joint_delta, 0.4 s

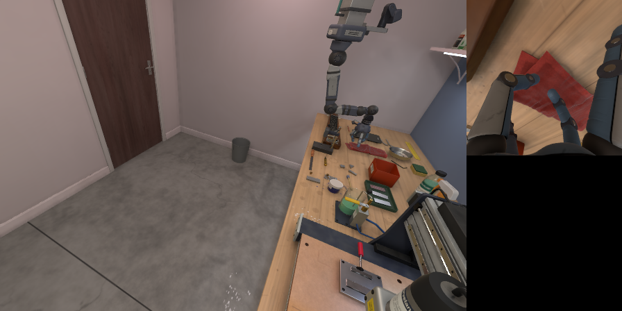R joints 22 7 101 -1 -107 3, 314 -127 847, 0 0 -100, 91 -41 0, 25, tips 0 -22 146, 114 0 130, 0 20 145, -111 0 132. Torso joints 538. Base. Camera -706 -1451 1503, 5 83 -56, 100 1 10

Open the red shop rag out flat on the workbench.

R444495464497542568502t500500501i500500500m500502501r496500496 B500500500
